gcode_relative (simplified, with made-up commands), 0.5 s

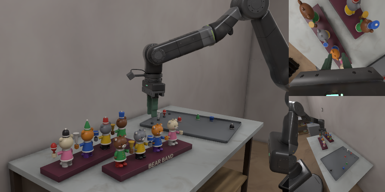R 607 236 178, 0 0 -100, 68 -73 0, 31. Base. Camera 254 1192 458, 37 -91 -21, -93 -38 2

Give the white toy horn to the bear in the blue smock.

G91 G1 X31.0 Y-113.3 Z-5.4 A0.0 B0.0 C0.0 S34.0
